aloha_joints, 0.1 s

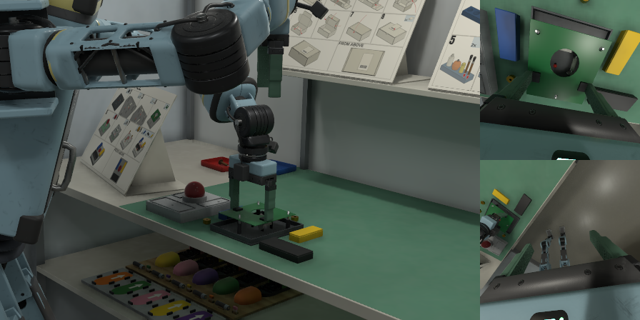R joints 109 35 -68 102 -82 113 -111, 445 -167 1172, 0 0 -100, 0 -100 0, 110. L joints 96 33 -110 93 -100 67 -82, 474 181 836, 0 2 -100, 58 -82 -1, 103. Torso joints 485. Base. Camera 210 -1504 1362, 13 96 -23, 99 -13 2
[1.681, 0.581, -1.912, 1.615, -1.740, 1.170, -1.433, 0.94, 1.894, 0.610, -1.179, 1.780, -1.427, 1.973, -1.933, 1.00, 0.485, 0.000, 0.000, 0.000]

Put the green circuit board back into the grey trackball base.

[1.680, 0.589, -1.912, 1.621, -1.740, 1.168, -1.436, 0.89, 1.894, 0.610, -1.178, 1.782, -1.426, 1.974, -1.931, 1.00, 0.485, 0.000, 0.000, 0.000]
